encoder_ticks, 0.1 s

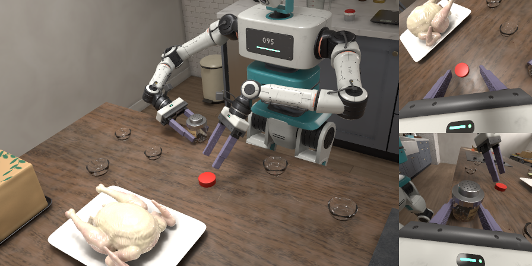R joints 37 56 -48 94 -53 63 -80, 443 -126 27, 0 91 -41, 100 0 0, 71. L joints 79 33 -81 105 -129 70 41, 584 55 72, 58 -24 -78, -52 -84 -13, 87. Torso joints 388. Base. Camera 1397 788 892, -61 -58 -55, -64 76 -10
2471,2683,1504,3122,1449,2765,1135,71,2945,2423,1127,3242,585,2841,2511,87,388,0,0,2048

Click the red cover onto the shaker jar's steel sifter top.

2472,2681,1502,3120,1448,2766,1137,61,2914,2427,1149,3247,540,2854,2641,84,388,0,0,2048
